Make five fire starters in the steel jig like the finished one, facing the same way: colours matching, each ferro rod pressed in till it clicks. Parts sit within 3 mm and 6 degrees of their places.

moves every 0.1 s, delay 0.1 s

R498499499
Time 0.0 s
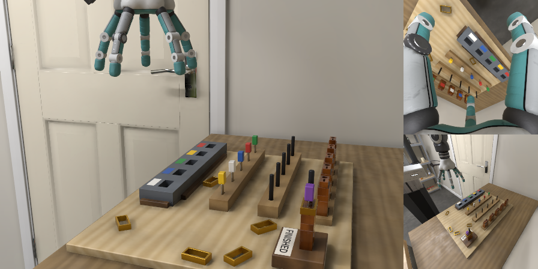C514 R476516444500600500546500589158t500410647i585472647m553573647r447573647l415472647e397393421

B500502500
B500509500
B501518500
R500500502 B501528501
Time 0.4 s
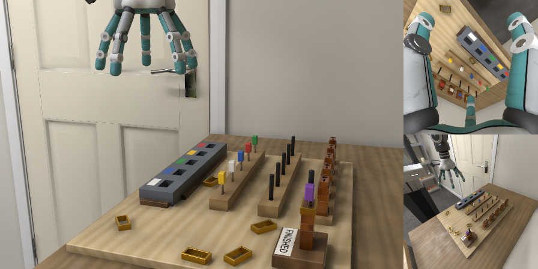C514 R476516445500600500546500589158t500410647i585472647m553573647r447573647l415472647e397393422

B502536501
B502543501
B502548500
B502553500
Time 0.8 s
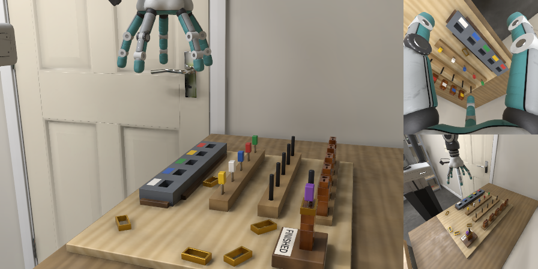C514 R485517460500600500546500589158t500410647i585472647m553573647r447573647l415472647e405393435

B502557501
B502559501
B502560501
B502559501
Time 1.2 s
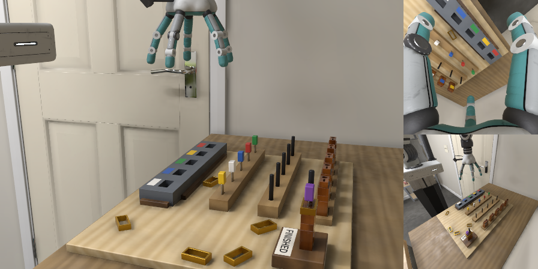C514 R497517482500600500546500589158t500410647i585472647m553573647r447573647l415472647e416393456

B502557501
B502554501
B502549501
B502543501
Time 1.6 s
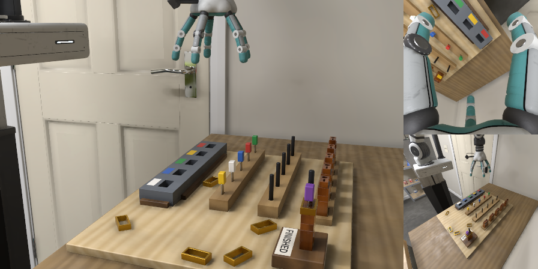C514 R508517503500600500545500589158t500410647i585472647m553573647r447573647l415472647e428393477

B502536501
B501528500
B501519500
B501510500
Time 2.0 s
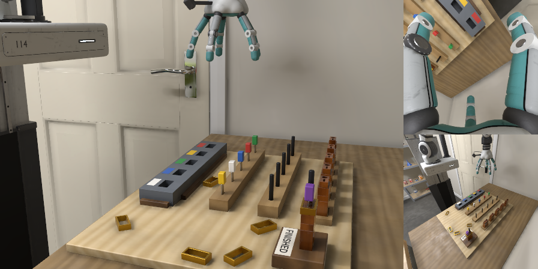C514 R515517515500600500545500589158t500410647i585472647m553573647r447573647l415472647e436393491

hold
hold
hold
hold
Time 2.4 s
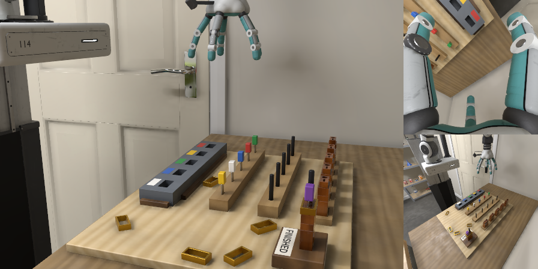C514 R516516517500600500545500589158t500410647i585472647m553573647r447573647l415472647e437393493

hold
Ri502500499l498500499
Ri509497496l491497496
Ri513496493l487496493
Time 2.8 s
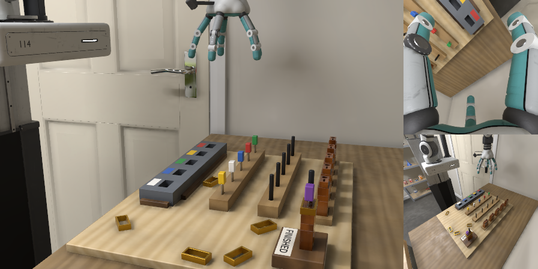C514 R516517517500600500545500589158t500410647i586472647m553573647r447573647l414472647e438393493

Ri516495490l484495490
Ri513496492l487496492
Ri512496491l488496491
Ri509497493l491497493
